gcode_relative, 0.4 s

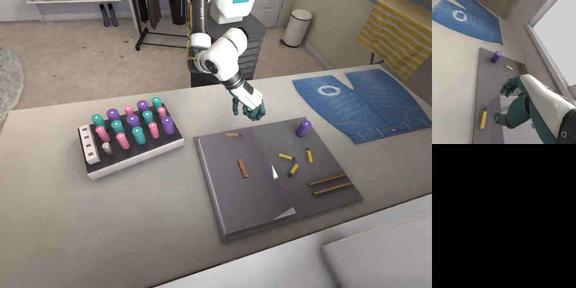R 594 -242 129, 0 1 -100, 63 78 0, 46, tips 15 16 124, 24 77 125, 6 77 125, -10 40 66, -21 39 60. Base. Camera 964 -573 621, -49 30 -82, 43 90 8

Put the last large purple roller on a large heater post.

G91 G1 X34.9 Y91.6 Z-8.2 A0.2 B-0.1 C1.1 S46.4
